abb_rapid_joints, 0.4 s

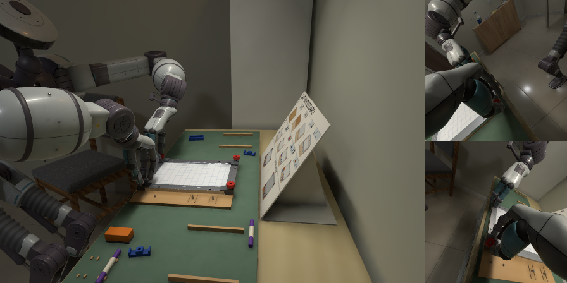R joints 142 61 -111 127 104 -43 -20, 578 -118 845, 0 2 -100, 21 98 1, 22, tips 19 35 153, 33 78 154, 9 79 154. L joints 135 54 -104 123 117 -52 -45, 558 76 845, 0 -2 -100, 21 98 -2, 23, tips 25 -35 154, 34 -79 155, 9 -78 154. Torso joints 281. Base. Camera 932 -871 1242, -16 93 -34, 99 16 -4
T_ROB_R: MoveAbsJ [141.7,61.2,-111.4,126.9,104.1,-43.2,-20.1], vmax, fine, tool0;
T_ROB_R: g_MoveTo 22.3;
T_ROB_R: Set_thumb [18.7,35.5,153.3];
T_ROB_R: Set_index [33.3,77.5,154.1];
T_ROB_R: Set_middle [9.0,78.8,154.3];
T_ROB_L: MoveAbsJ [135.4,54.1,-104.0,122.6,117.2,-51.9,-45.1], vmax, fine, tool0;
T_ROB_L: g_MoveTo 22.7;
T_ROB_L: Set_thumb [25.3,-35.2,153.7];
T_ROB_L: Set_index [33.9,-78.6,154.7];
T_ROB_L: Set_middle [9.0,-78.1,153.5];
Set_torso [281.1];
Set_base [0.0,0.0,0.0];

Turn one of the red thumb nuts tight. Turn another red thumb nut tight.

T_ROB_R: MoveAbsJ [142.7,63.2,-112.0,131.2,101.3,-43.0,-16.7], vmax, fine, tool0;
T_ROB_R: g_MoveTo 20.6;
T_ROB_R: Set_thumb [23.1,38.4,152.6];
T_ROB_R: Set_index [33.4,79.0,154.3];
T_ROB_R: Set_middle [9.4,78.7,154.4];
T_ROB_L: MoveAbsJ [134.6,52.8,-102.8,118.6,118.8,-53.4,-47.7], vmax, fine, tool0;
T_ROB_L: g_MoveTo 19.9;
T_ROB_L: Set_thumb [19.5,-38.9,153.1];
T_ROB_L: Set_index [33.9,-78.9,154.7];
T_ROB_L: Set_middle [8.9,-78.7,154.8];
Set_torso [279.4];
Set_base [-0.1,0.0,0.0];
